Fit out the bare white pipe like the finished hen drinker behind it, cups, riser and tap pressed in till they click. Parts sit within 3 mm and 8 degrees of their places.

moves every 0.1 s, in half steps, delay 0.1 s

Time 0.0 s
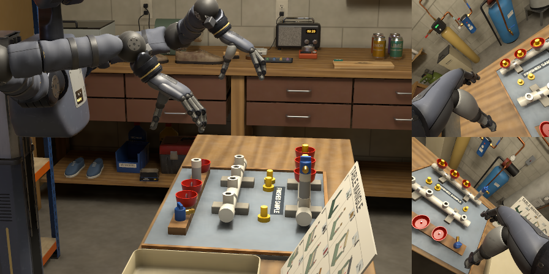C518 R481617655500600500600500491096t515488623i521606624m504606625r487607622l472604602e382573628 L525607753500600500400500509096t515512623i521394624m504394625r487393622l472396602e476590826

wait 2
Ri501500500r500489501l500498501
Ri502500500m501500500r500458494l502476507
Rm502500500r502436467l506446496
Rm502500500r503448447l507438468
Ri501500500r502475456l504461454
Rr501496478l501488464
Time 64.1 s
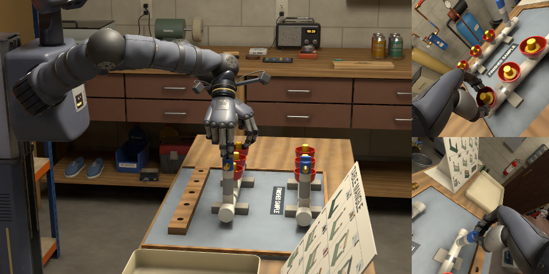C518 R512635657501600498486498401005t514536624i521557625m505556625r490543556l478542551e441569657 L522648730500600500409500542035t515477623i524428625m506426625r490460566l479461559e477600819

R498494501t499497500i499505500m499504500 L483432544t500519501i500484501m500485500r500500501l500500501
R498490501 L481434555i500486500
R500476500 L482436557m500493500e487460554
R499462498500498500500t501496500i501504500m501504500r500498504l501498504 L484442553t500504500i500497500e486466549
R490452485500488500500t501487500i502512500m501513500l500499503 L485456540e489478535
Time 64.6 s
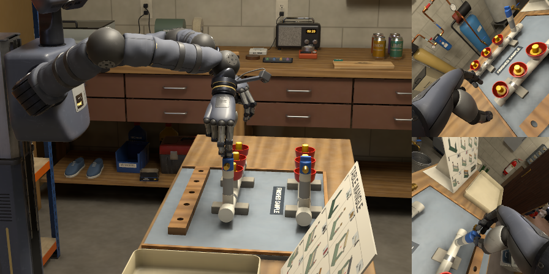C518 R512630657501600498487498401014t513532624i520562625m504561625r490543556l478541551e440568657 L517629744500600500409500542069t515495624i524411625m506411625r490460566l478461560e474591832

R480450465501476502500t501479501i503519500m502521501r500498507l501498506 L488470526
R469452441503470501500t501475501i502524500m501525501l500499503 L493484512
R464456428503468501500t501482500m501518500l500500503
R466466436501472502500i501509500r500500502l500500502
R476476456500480500500r500500502
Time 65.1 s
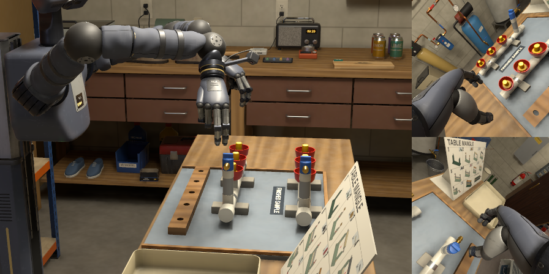C518 R504618643500600500511500401068t515505625i523589626m506589625r490541563l478540557e424565645 L516625747500600500409500542071t515496625i524411626m506411625r490460566l478461560e473589836

R489488479500490500500
Rr500500502l500500501
Rr500499501
hold
Rl501500501 L500500500
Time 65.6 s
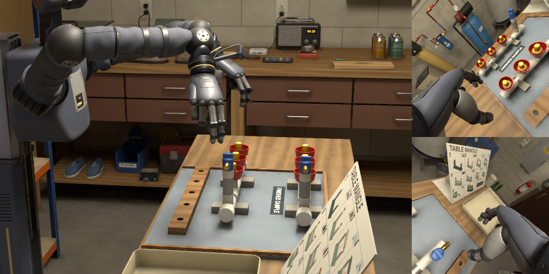C518 R503617640500600500516500401070t515504624i524589626m506589625r490540566l478540559e421565643 L516625747500600500409500542071t515496625i524411626m506411625r490460566l478461560e473589836

hold
hold
hold
hold
hold
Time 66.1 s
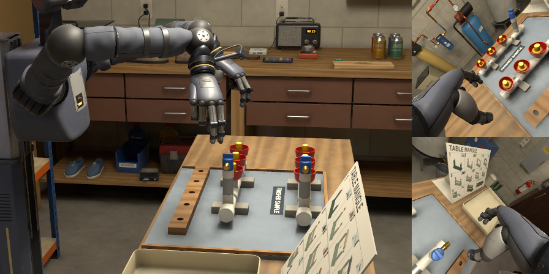C518 R503617640500600500516500401070t515504624i524589626m506589625r490540566l479540559e421565643 L516625747500600500409500542071t515496625i524411626m506411625r490460566l478461560e473589836

hold
hold
hold
hold
hold
